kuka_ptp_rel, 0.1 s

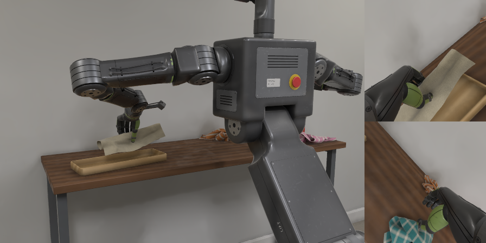R joints 27 75 -32 130 57 -65 36, 407 -280 139, -1 0 -100, 97 26 -1, 40, tips 15 19 124, 21 74 125, 4 74 125, -13 75 122, -28 77 109. L joints 64 80 -89 128 17 -45 75, 452 296 101, 27 -2 -96, -96 9 -27, 14, tips 17 -30 124, 21 -60 125, 5 -58 124, -13 -59 122, -28 -59 110. Torso joints 405. Base. Camera -835 729 376, 88 -45 -16, -46 -89 0

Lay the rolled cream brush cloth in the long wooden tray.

R: GRIP(40.1)
L: PTP_REL {A1 -0.70, A2 1.29, A3 0.09, A4 -1.01, A5 -1.10, A6 2.59, A7 0.58}
L: GRIP(0.5)
